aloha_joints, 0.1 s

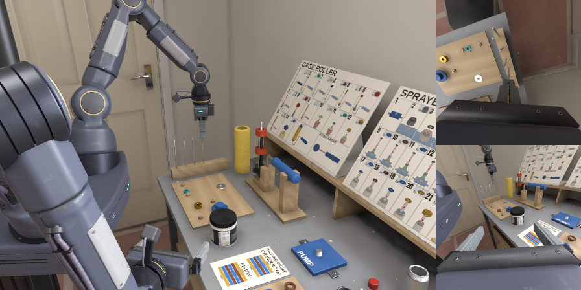R joints 44 43 -4 116 53 69 12, 348 -214 954, 25 93 -26, 97 -26 0, 110. L joints 27 22 2 110 -29 42 -7, 385 381 960, 0 0 -100, 3 100 0, 2. Torso joints 591. Base. Camera 441 -776 1424, 0 92 -40, 100 -1 -3
[0.472, 0.390, 0.031, 1.925, -0.500, 0.732, -0.114, 0.02, 0.773, 0.755, -0.067, 2.026, 0.919, 1.212, 0.204, 1.00, 0.591, 0.000, 0.000, 0.000]

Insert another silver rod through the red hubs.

[0.469, 0.377, 0.035, 1.923, -0.493, 0.748, -0.118, 0.00, 0.773, 0.756, -0.067, 2.026, 0.918, 1.212, 0.203, 1.00, 0.591, 0.000, 0.000, 0.000]
